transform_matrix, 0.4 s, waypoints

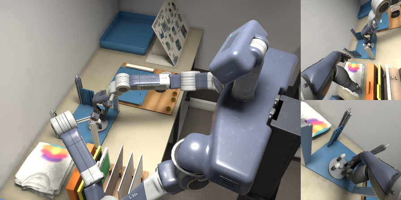R 657 -94 901, 0 0 -100, 98 21 0, 10, tips 15 33 124, 24 56 125, 6 59 125, -10 43 56, -22 42 51. L 571 189 1082, 0 0 -100, -77 63 0, 96, tips 15 12 123, 21 -106 124, 4 -106 125, -13 -107 122, -28 -104 102. Base. Camera -48 700 2055, 34 -61 -72, -88 -48 0
right matrix: -0.212 0.977 0.004 0.657 0.977 0.212 0.003 -0.094 0.002 0.005 -1.000 0.901; gripper: 0.010; thumb: 0.015 0.033 0.124; index: 0.024 0.056 0.125; middle: 0.006 0.059 0.125; ring: -0.010 0.043 0.056; little: -0.022 0.042 0.051
left matrix: -0.635 -0.773 -0.004 0.571 -0.773 0.635 -0.002 0.189 0.004 0.002 -1.000 1.082; gripper: 0.096; thumb: 0.015 0.012 0.123; index: 0.021 -0.106 0.124; middle: 0.004 -0.106 0.125; ring: -0.013 -0.107 0.122; little: -0.028 -0.104 0.102
base: 0.000 0.000 0.000

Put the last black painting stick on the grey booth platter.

right matrix: -0.212 0.977 0.002 0.657 0.977 0.212 -0.003 -0.095 -0.004 0.001 -1.000 0.901; gripper: 0.000; thumb: 0.015 0.042 0.121; index: 0.023 0.054 0.124; middle: 0.006 0.052 0.122; ring: -0.011 0.044 0.055
left matrix: -0.635 -0.773 -0.004 0.571 -0.773 0.635 -0.001 0.189 0.003 0.002 -1.000 1.082
